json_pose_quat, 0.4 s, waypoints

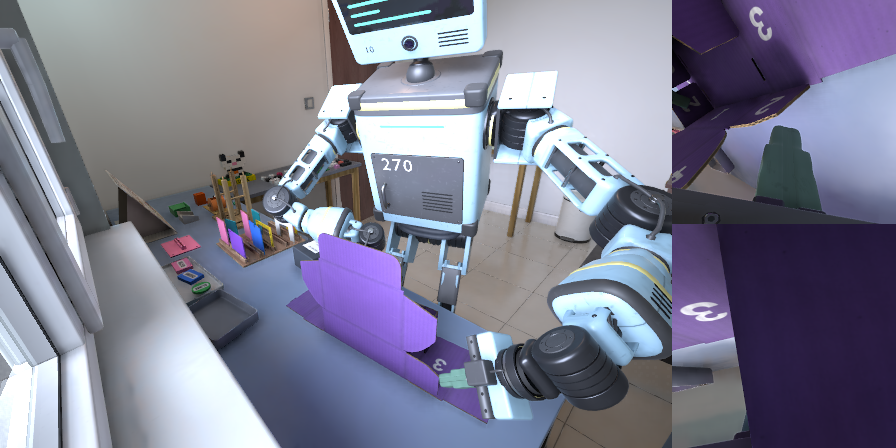R 441 -76 48, 83 -10 -55, 13 99 2, 2. L 547 221 79, -14 -70 -70, 74 40 -55, 0. Base. Camera 944 280 552, -76 -51 -41, -53 85 -7
{"right": {"position": [0.441, -0.076, 0.048], "rotation": [0.474, 0.064, 0.878, -0.023], "gripper": 0.002}, "left": {"position": [0.547, 0.221, 0.079], "rotation": [0.094, 0.402, 0.830, -0.374], "gripper": 0.000}, "base": [0.000, 0.000, 0.000]}

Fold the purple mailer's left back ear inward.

{"right": {"position": [0.440, -0.079, 0.034], "rotation": [0.489, 0.068, 0.869, -0.032], "gripper": 0.000}, "left": {"position": [0.564, 0.184, 0.046], "rotation": [0.105, 0.387, 0.832, -0.384]}, "base": [0.000, 0.000, 0.001]}
